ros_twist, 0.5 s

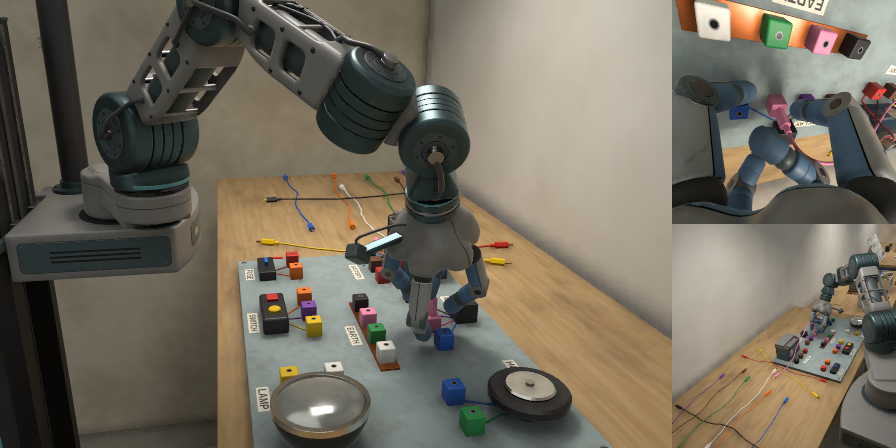R 494 -363 912, 19 38 -90, 49 76 43, 9, tips 0 -51 157, 22 0 158, 0 -23 109, -22 0 157. Base. Camera 251 -1026 1247, 16 93 -32, 99 -17 1

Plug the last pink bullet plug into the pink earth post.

twist: {linear: {x: -0.010, y: -0.021, z: 0.055}, angular: {x: 0.00, y: 0.00, z: 0.00}}
gripper: {position: 0.009}
thumb: {thumb_x: 0.000, thumb_y: 0.000, thumb_z: 0.000}
index: {index_x: 0.000, index_y: 0.000, index_z: 0.000}
middle: {middle_x: 0.000, middle_y: 0.000, middle_z: 0.000}
ring: {ring_x: 0.000, ring_y: 0.000, ring_z: 0.000}
cmd_vel: {linear: {x: 0.000, y: 0.000}, angular: {z: 0.000}}
